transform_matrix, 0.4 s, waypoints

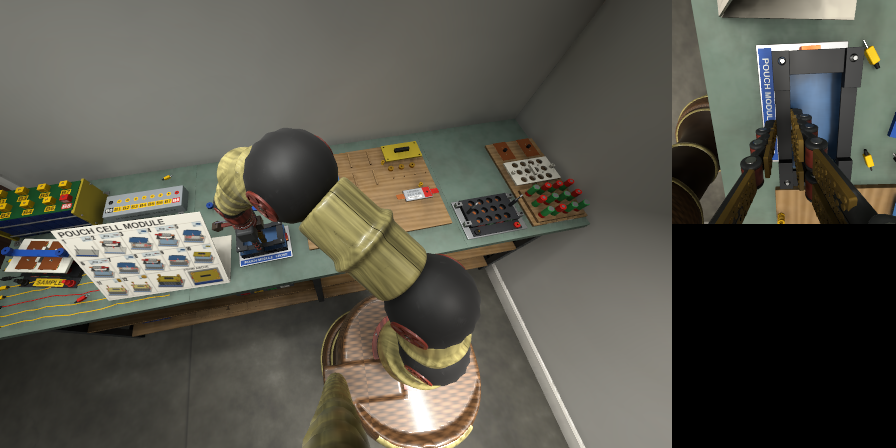R 408 423 100, 0 -1 -100, 99 12 0, 17. Camera 38 191 942, 45 -5 -89, -9 -100 0
matrix: -0.123 0.992 -0.001 0.408 0.992 0.123 -0.005 0.423 -0.005 -0.001 -1.000 0.100; gripper: 0.017

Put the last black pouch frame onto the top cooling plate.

matrix: -0.124 0.992 0.001 0.409 0.992 0.124 -0.003 0.423 -0.003 0.001 -1.000 0.070; gripper: 0.009
